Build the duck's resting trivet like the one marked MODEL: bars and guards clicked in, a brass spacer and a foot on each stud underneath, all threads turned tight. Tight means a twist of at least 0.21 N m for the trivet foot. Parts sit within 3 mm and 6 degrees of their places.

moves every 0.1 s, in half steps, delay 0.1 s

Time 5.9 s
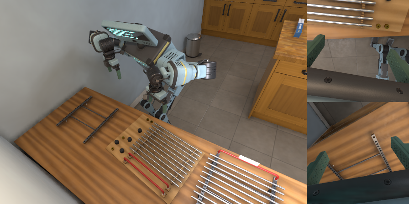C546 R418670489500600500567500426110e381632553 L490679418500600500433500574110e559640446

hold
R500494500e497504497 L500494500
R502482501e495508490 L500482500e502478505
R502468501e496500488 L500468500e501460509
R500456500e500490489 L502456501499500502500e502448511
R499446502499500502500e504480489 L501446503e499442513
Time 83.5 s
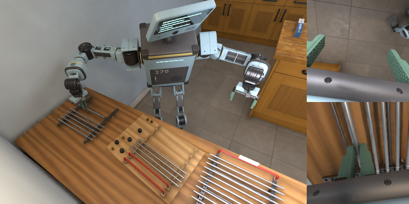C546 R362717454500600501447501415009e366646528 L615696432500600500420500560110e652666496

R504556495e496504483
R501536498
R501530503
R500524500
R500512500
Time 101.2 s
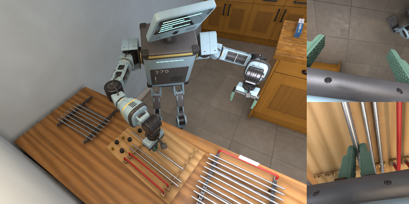C546 R481707370499600499436499423009e430650427 L615696432500600500420500560110e652666496

R401488584502496501500
R400496588
R399498590503496499500
R399500590
R400500588502496501500
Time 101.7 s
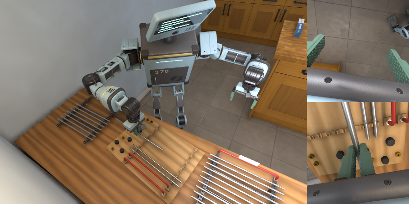C546 R456701392500600499438499421009e397648442 L615696433500600500420500560110e652666496

R400500588502494501500
R400502588
R399502590502496501500
R399502590502496501500
R400500588
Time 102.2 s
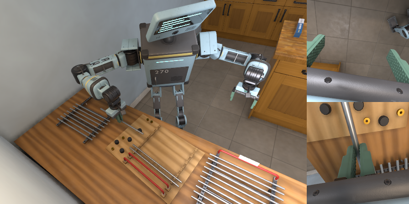C546 R428701416500600499442499419009e374648469 L615696432500600500420500560110e652666496

R402500589502498501500
R402502589502496501500
R401502586500496500500e485498640
R401500586500496500500e499502641
R401500586e512504631
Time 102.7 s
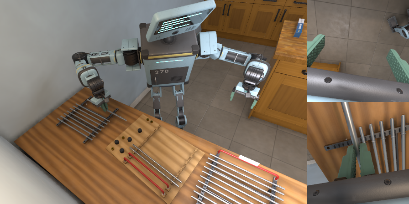C546 R399701443500600500445500417009e364648515 L615696433500600500420500560110e652666496

R402500587502498501500e521504624
R402502587e530502612
R403502585502498501500e534500601
R416500573e532500579
R439500552499498502500e525500552
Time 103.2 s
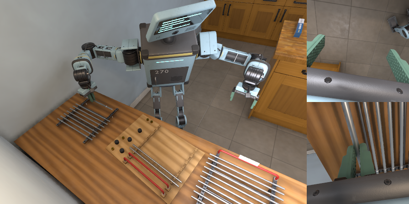C546 R372701466500600500446500416009e372648544 L615696433500600500420500560110e652666496

R464500531e514500525
hold
R497500501
hold
hold
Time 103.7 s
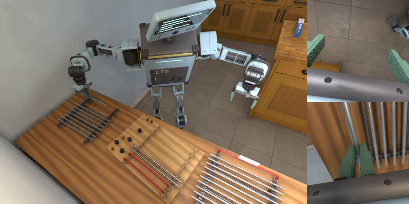C546 R366701472500600500447500415009e373648548 L615696432500600500420500560110e652666496

R505518493
R510540485
R516566474e488506476
R520584469e484512464
R516586476500498500500e485508466
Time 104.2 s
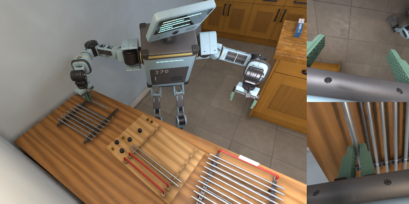C546 R368713468500600500447500415009e371649542 L615696433500600500420500560110e652666496

R509574486e489502474
R504556495e493504480
R501538498e496506488
R502530501
R500522500
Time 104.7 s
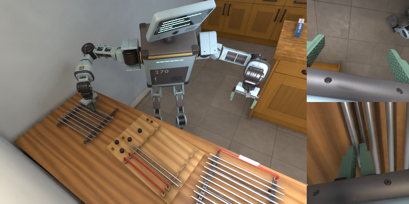C546 R370729465500600500448500415009e369650538 L615696433500600500420500560110e652666496

R500510500
R499504502
R499502502
hold
hold
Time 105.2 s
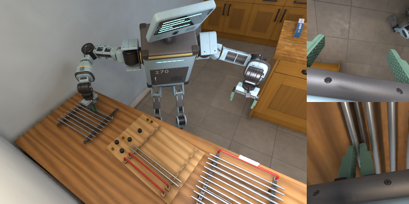C546 R370729465500600500448500415009e369650538 L615696433500600500420500560110e652666496

R500502500500500500510
R500502500500500500509
hold
hold
R500490500
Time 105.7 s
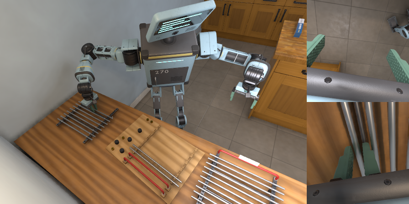C546 R370730465500600500448500415018e369650538 L615696433500600500420500560110e652666496

R500474500
R503450497500502500500
R508426490502506501500e501500503
R521424474505522504500e492502477
R540440451508548507500e478496434
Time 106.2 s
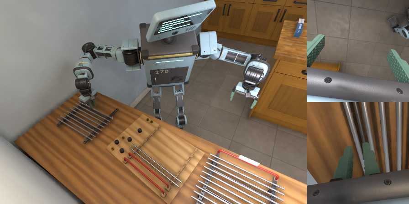C546 R373715463498600501441500419018e369649537 L615695433500600500420500560110e652666496

R550458436512562509500e472500406
R556466434512560509500
R549470440510550508500
R535480458507536505500
R520488476503520503500
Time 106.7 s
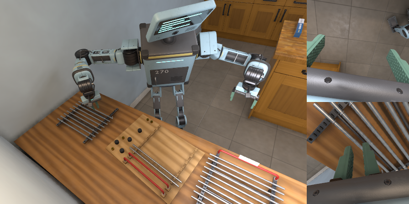C546 R385706447494599512410500456018e364649512 L615696432500600500420500560110e652666496

R510496491
R503500497500502500500
R500500500
hold
B502501503
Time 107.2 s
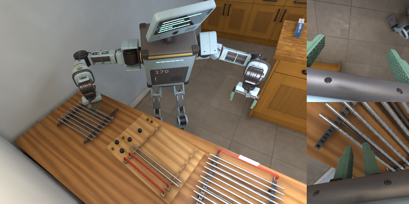C546 R386705446494599513409500459018e364649510 L615696433500600500420500560110e652666496

B510505513
B522512528
B533519544
B542525556
B548529564
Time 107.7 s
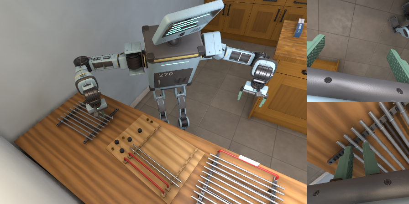C546 R406705418492599512415500448018e376649479 L634695434500600500413500550110e663666501

B551531569
B551531569
B548529566
B543526559
B536521548
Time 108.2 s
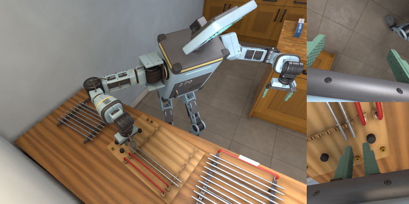C546 R456705371489599510430500428018e411649423 L673696443500600500404500526110e684666516

B526514535
B514508520
hold
hold
hold
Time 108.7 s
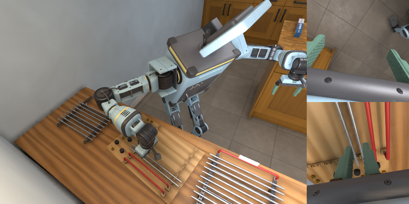C546 R472705361488599509435500424018e424649409 L683696448500600500402500520110e689666521

hold
hold
hold
hold
R508516501497500497500
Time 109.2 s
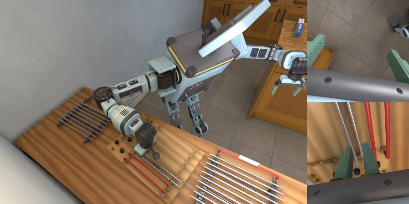C546 R471705361489599509435500424018e423649409 L683696448500600500402500520110e689666521

R520538503494500493500
R534562507491500490500
R544580508490498488500
R538588508492498488500
R524584505493500491500
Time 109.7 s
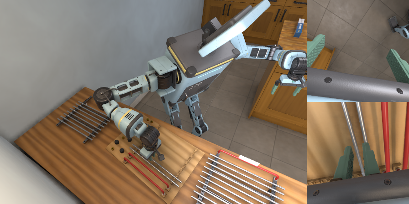C546 R480723363497600502436500423018e424649408 L683696448500600500402500520110e689666521

R510564502
R504542501
R502522501
hold
hold
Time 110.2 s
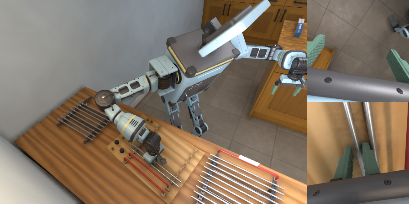C546 R482733363500600500436500423018e425649405 L683696448500600500402500520110e689666521

hold
hold
R498500499500500500482
hold
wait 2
R499496497
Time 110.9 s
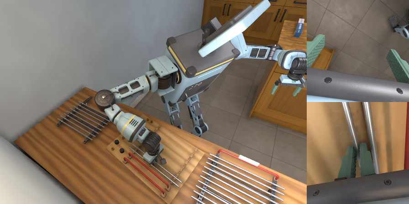C546 R481733363500600500436500423009e425649405 L683696448500600500402500520110e689666521

R499476497
R499450497
R500418500e486498525
R496392500500498500500e485502528
R474388501500492500500
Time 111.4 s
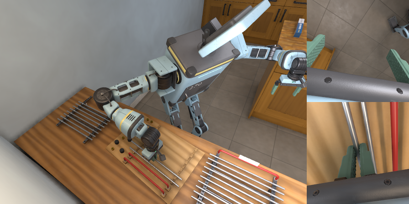C546 R481720362500600500436500423009e423649409 L683696448500600500402500520110e689666521

R447402503500482500500
R412440505502462501500
R388474506502446501500e479506578
R378492506500444500500e483508579
R375496508500446500500e487506572
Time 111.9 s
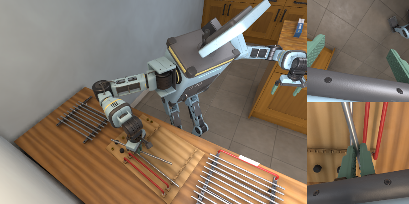C546 R460702364500600500463500407009e418649424 L683696448500600500402500520110e689666521

R376498506500452500500e492502559
R384502507499458502500e496500544
R411500504499468502500e497498529
R441500503499478502500e499500519
R471500502499488502500
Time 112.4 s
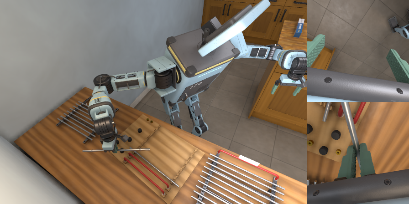C546 R431702365500600500501500400009e416650439 L683695448500600500402500520110e689666521

hold
hold
R501500498
B499500499
B497499493
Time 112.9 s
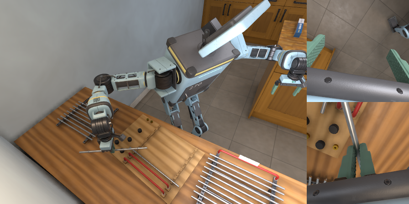C546 R429702365500600500504500400009e416650440 L683696448500600500402500520110e689666521

B494499481
B490498467
B485497454
B482497444
B479496436
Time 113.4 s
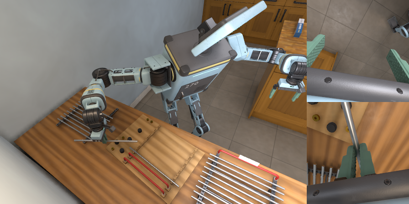C546 R412702384500600500492500400009e409650456 L674696437500600500405500531110e689666511

B477496430
B476496426
B476497426
B477497429
B479497434
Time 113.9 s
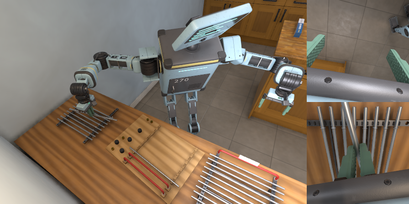C546 R380702440500600500463500407009e398650514 L646696413500600500418500558110e681666477

B481497441
B484497450
B488497462
B492498475
B497499489
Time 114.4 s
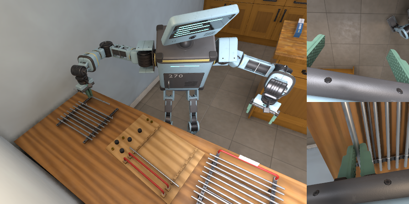C546 R369702476500600500448500415009e400650546 L627695404500600500429500571110e672666461

hold
hold
hold
hold
R506518496
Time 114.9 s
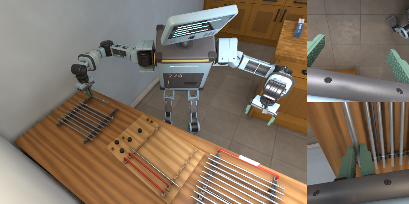C546 R369702476500600500448500415009e400650546 L626696404500600500430500571110e672666461

R511540489
R518566481
R521586478e491512484
R517586483e490512481
R510574491500500500500e491508484
